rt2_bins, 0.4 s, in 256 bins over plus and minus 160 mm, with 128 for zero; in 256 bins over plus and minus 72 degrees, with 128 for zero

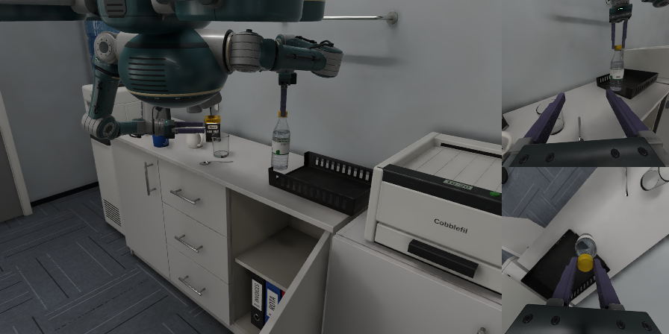R 331 -226 1055, 0 1 -100, 97 26 0, 31. L 332 96 969, 49 -87 -7, -87 -49 0, 80. Camera -889 -497 1357, 88 28 -38, 30 -95 0

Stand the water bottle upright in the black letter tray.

0 112 69 124 128 128 138 176 128 128 128 128 128 128 0
